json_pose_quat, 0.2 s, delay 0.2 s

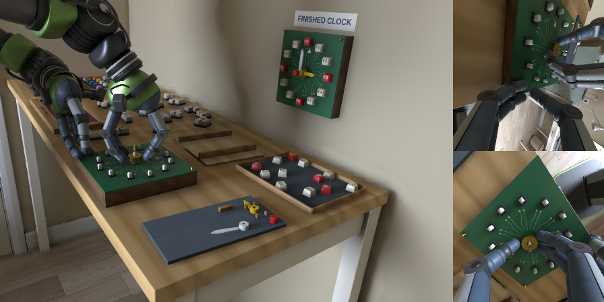R 467 -76 870, -1 -1 -100, -94 33 0, 28, tips 0 -23 145, 12 22 146, -12 22 146. L 377 -32 870, 23 -65 -72, 25 -68 69, 4, tips 0 11 145, 12 -10 147, -12 -10 147. Base. Camera 395 -709 1129, 35 86 -37, 93 -35 6
{"right": {"position": [0.467, -0.076, 0.870], "rotation": [0.005, 0.579, -0.815, 0.000], "gripper": 0.028, "thumb": [0.000, -0.023, 0.145], "index": [0.012, 0.022, 0.146], "middle": [-0.012, 0.022, 0.146]}, "left": {"position": [0.377, -0.032, 0.870], "rotation": [0.367, 0.914, 0.161, 0.064], "gripper": 0.004, "thumb": [0.000, 0.011, 0.145], "index": [0.012, -0.010, 0.147], "middle": [-0.012, -0.010, 0.147]}, "base": [0.000, 0.000, 0.000]}

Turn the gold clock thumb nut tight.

{"right": {"position": [0.469, -0.075, 0.870], "rotation": [-0.004, 0.720, -0.694, 0.003], "thumb": [0.000, -0.022, 0.145]}, "left": {"position": [0.376, -0.032, 0.865], "rotation": [0.369, 0.913, 0.161, 0.064], "gripper": 0.013, "index": [0.012, -0.018, 0.149], "middle": [-0.012, -0.020, 0.149]}}
